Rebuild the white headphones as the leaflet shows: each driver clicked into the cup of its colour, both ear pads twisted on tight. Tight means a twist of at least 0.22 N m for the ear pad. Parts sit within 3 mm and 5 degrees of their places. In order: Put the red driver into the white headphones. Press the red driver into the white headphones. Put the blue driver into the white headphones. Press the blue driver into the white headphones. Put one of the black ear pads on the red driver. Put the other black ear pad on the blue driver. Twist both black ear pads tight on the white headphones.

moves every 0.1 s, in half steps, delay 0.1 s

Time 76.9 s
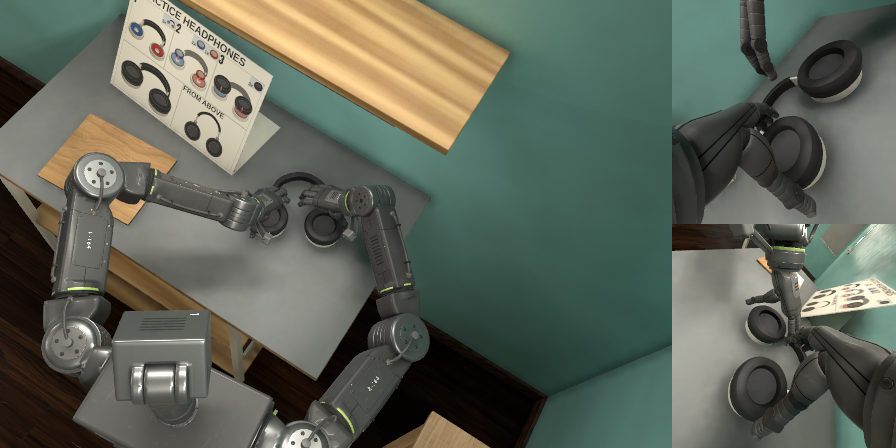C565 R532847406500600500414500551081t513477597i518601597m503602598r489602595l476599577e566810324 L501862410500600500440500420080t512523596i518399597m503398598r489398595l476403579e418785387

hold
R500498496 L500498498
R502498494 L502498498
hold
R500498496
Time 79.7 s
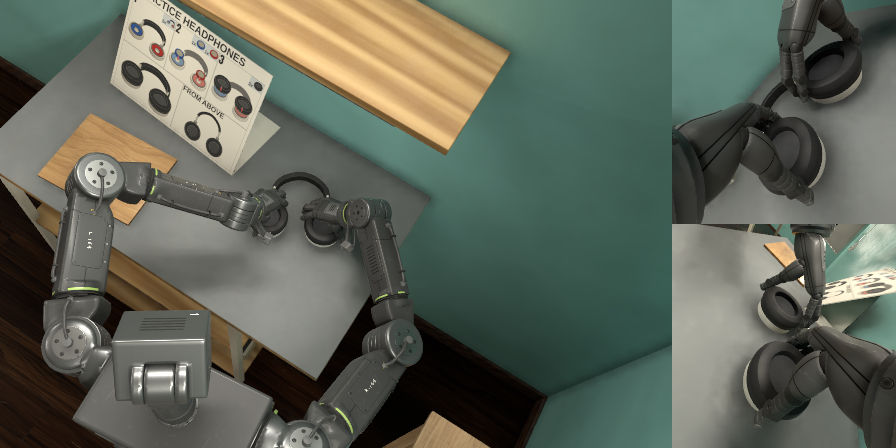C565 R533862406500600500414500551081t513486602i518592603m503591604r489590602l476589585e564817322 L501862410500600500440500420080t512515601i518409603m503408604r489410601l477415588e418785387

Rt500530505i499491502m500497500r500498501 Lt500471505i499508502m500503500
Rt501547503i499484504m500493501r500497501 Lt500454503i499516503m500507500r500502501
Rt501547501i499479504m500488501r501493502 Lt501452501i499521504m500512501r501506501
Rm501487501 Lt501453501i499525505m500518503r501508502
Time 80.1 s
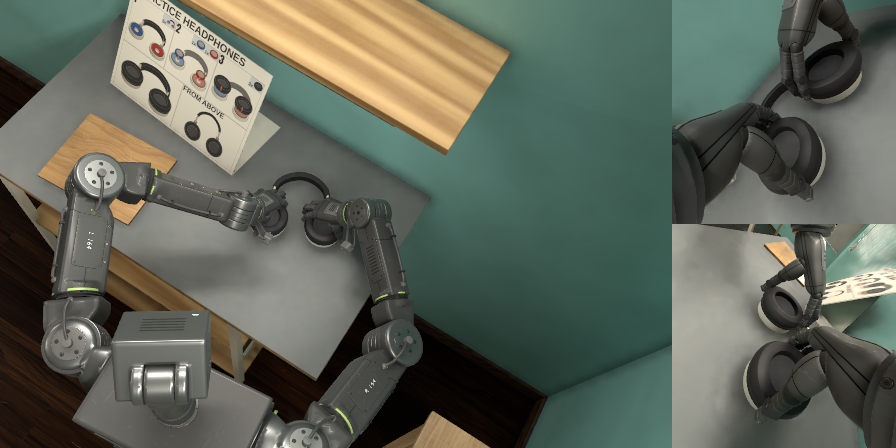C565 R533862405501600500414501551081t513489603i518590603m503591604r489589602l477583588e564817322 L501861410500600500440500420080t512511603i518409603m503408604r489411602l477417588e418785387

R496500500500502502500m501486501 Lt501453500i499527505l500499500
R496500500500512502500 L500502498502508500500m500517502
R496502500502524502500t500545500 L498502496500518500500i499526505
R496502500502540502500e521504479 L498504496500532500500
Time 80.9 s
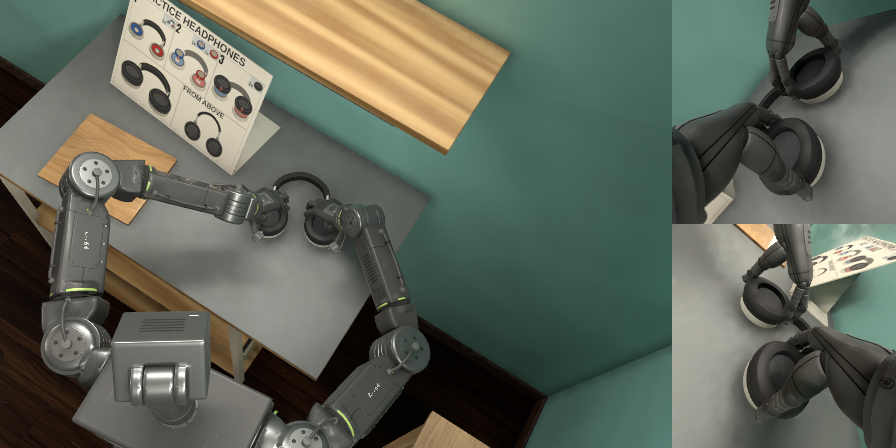C565 R533861406501600499434501575081t513489603i518590604m503591604r489589602l477583588e569817319 L501861410500600500423500436080t512512603i517409604m503409605r489412603l477416588e416784387

R498502502502568500500 L496504496500552500500
R498502502502568500500 L496504498500552500500
R498502502502568500500 L498504498500552500500
R500502502502568500500 L498504496500552500500t499452501r502506501
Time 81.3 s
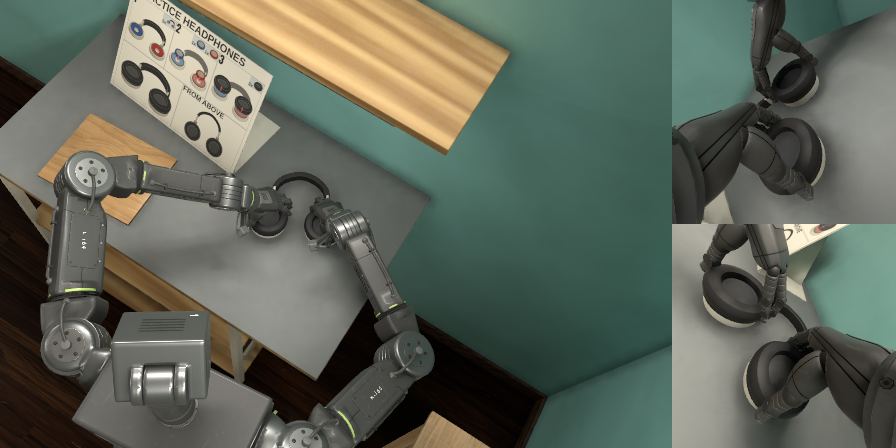C565 R532862406501600499469501595081t513489603i518590604m504591604r489589602l477583588e570818317 L501861410500600500407500462080t513512603i517409604m503409605r488412603l477416588e414783387

R500502502502566500500 L496504496500552500500
R500502502502558500500 L496504496500546500500t496452501m502515501
R502502502502546500500t504545501i497480504 L496504496500536498500
R502502502502530500500t506545501 L498504494500522498500
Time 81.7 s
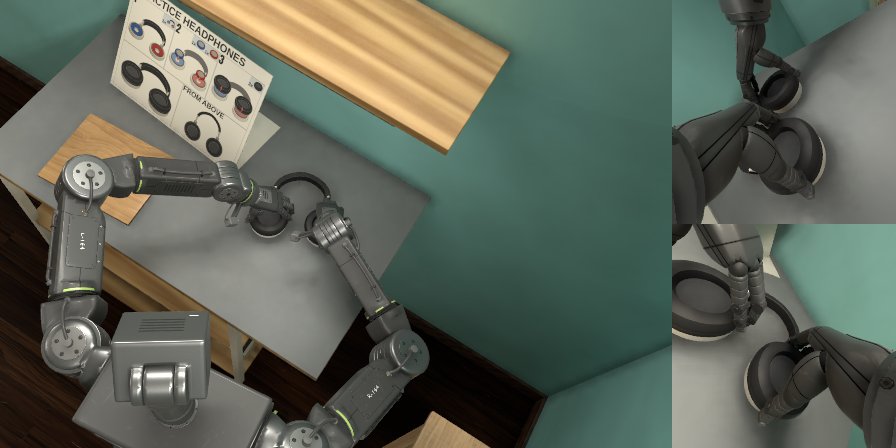C565 R532862407500600499506501600081t509489602i519589604m504591604r490589602l477584588e568820318 L500861410500600500400500490080t515512603i516409603m502409605r488413603l477416588e413788387

L498504494500512500500t494452500i501527505r503506501
Rt509546501i496482503m498488501
L498506492500506500500t492453500i503527505
Rt512546502
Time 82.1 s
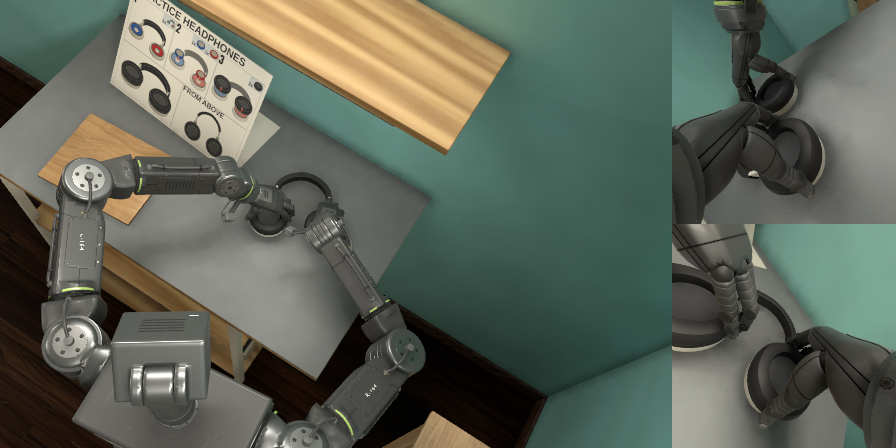C565 R532862407500600499517501599081t508488602i519588604m504590604r490589602l476584588e567821318 L500861410500600500400500498080t515511603i515409603m502409605r488412603l477416588e413791387

hold
Rt509535504i497487502m499491501r500495501 Lt495465503i501520505m502512501r502505501
Rt502512503i499496501m500497500r500499500l500501500 L498504492t498488503i501507502m501504501r501502500
R502498502t499500500i500501500m500501500r500501500 L498500492t501500500i500499500m500499500r500499500
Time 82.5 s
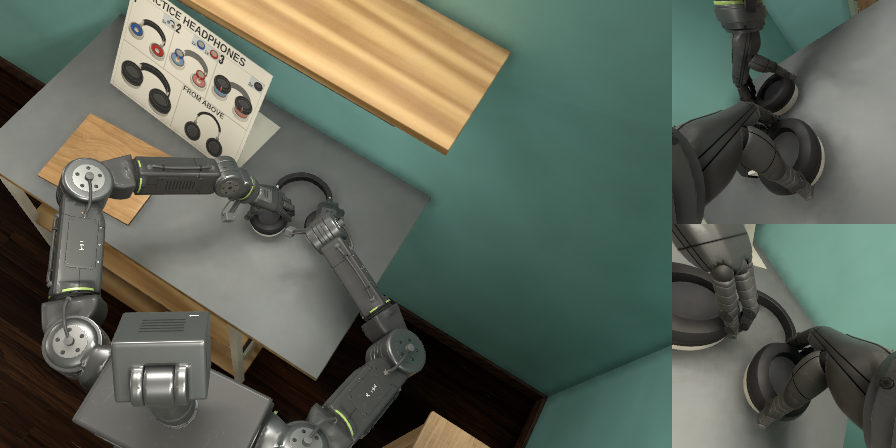C565 R532862407500600499517501599081t509487602i519587604m504589604r490588602l476584588e567821318 L500861410500600500400500498080t513512603i515409603m502409605r488412603l477416588e412791387

R502492500t499500499i500502499m500502499r500502500e502490504 L498494492t501501499m500499499r500499500l500499499
R502482500t500501500i499500500m499500500r500501500 L498484494t501500500m500501500r500501501l500499500
R502464496t500501500i499500499m500501499l500501500 L498466494t500501500i500501500m500500499r501500500
R500446492t500497499i500504498m500504498r500504498l500503498 L494446494t499504499i500497498m500496498r500496498l500497498
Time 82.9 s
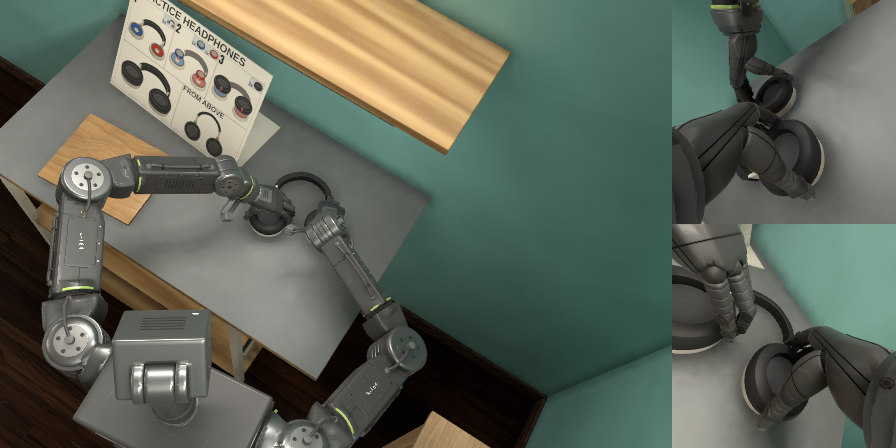C565 R532860407500600500518500598081t508485601i519590603m504591604r490590602l476585587e567820319 L500860410500600500400500500080t514513602i515408603m502408604r487411603l477415587e412790387

R501428480502498500500t501492496i500511493m500511493r500512493l500510493e524456497 L482428491500500498500t499508495i501491494m501490494r501490494l500489492e474462494
R504416464504494500500t503491495i499510494m500509495l501510493e543434486 L467416486500498498500t498509494i502491494m501491494r501491495l500489492
R509408440506490498500t505495497r500507495e564412466 L443410479500496496500t499506495m501495496r501492495l500491493
R513408419508486500500i499503499l500504497e571402448 L426410472498494494500l500495496
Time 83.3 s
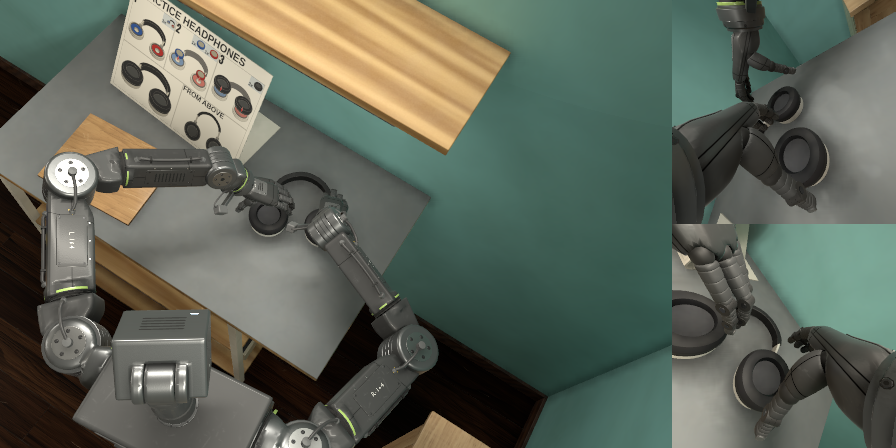C565 R533848404500600502517498599081t510478597i518599597m504601598r490601596l477594582e571813318 L497848408501600500400501499080t513521597i516400597m503399598r489401597l477405580e407784386

R515412407508484500500l499504496e570412432 L416412469498494494500i501500500r501497498
R513422409506486500500m499500500e558430431 L418420469498494494500
R512438427504488500500t497500499e539458444 L433436476498496496500
R509456448502492500500t499500499 L453456483498496496500
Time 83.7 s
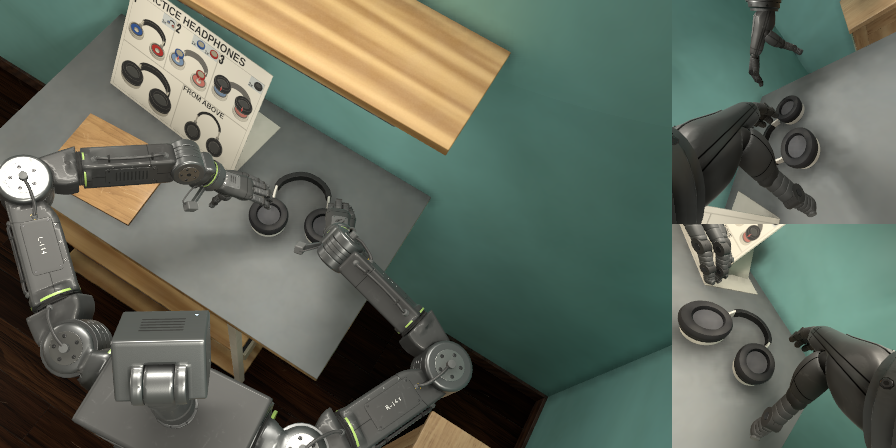C565 R535833389501600507509493599081t513477597i518601597m503601598r490602595l477596579e583798308 L483833404505600501400505495080t513523596i518399597m503398598r490398595l476401577e391778380

R506476470 L473476490
R503490486 L488490495
hold
hold
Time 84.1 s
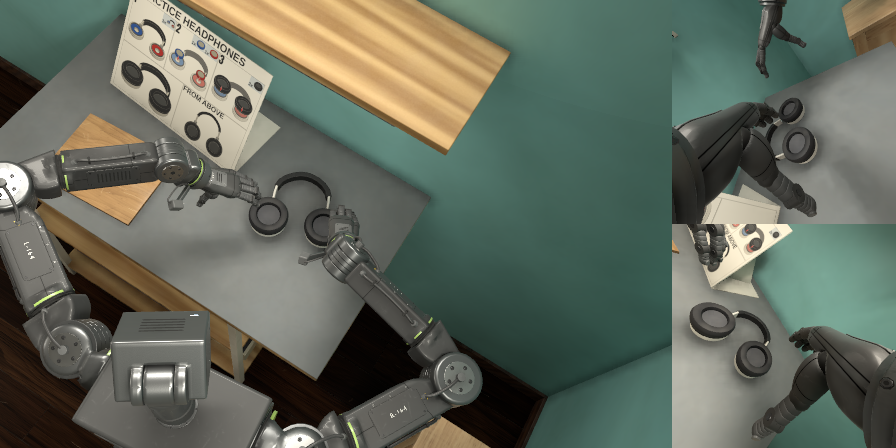C565 R536829384500600508506492600081t512477596i518601597m503601598r490602595l477596579e587795302 L478829402507600500400507494080t513523596i518399597m503398598r490398595l476402577e383778376

hold
hold
hold
hold
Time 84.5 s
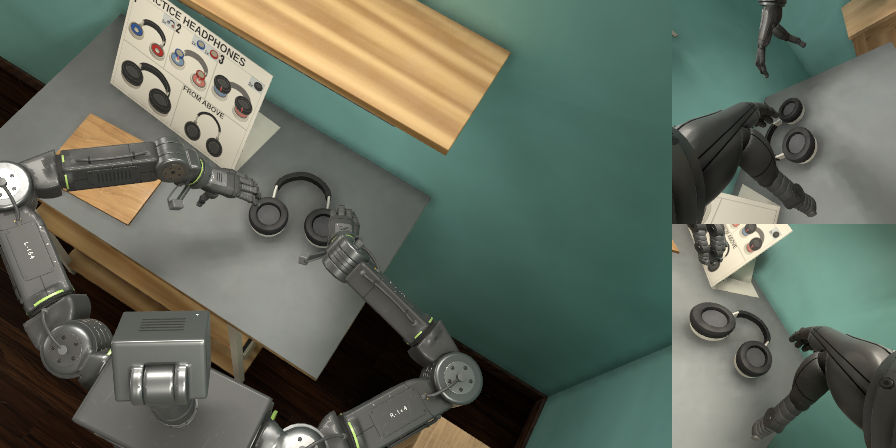C565 R536829384500600508506492600081t513477596i518601597m503601598r490602595l477597579e587795302 L478829402507600500400507494080t513523596i518399597m503398598r490398595l476402577e384777376

hold
hold
hold
hold
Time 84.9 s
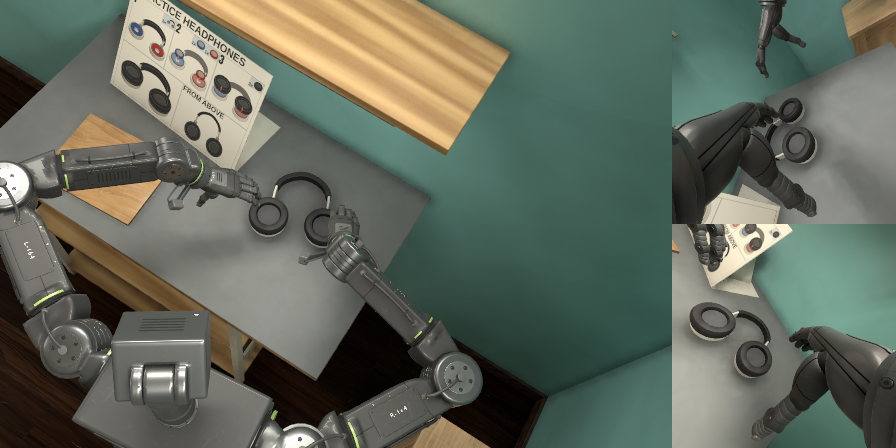C565 R536829384500600508506492600081t513477596i518601597m503601598r490602595l477597579e587795302 L478829402507600500400507494080t513523596i518399597m503398598r490398595l476402577e384777376

done
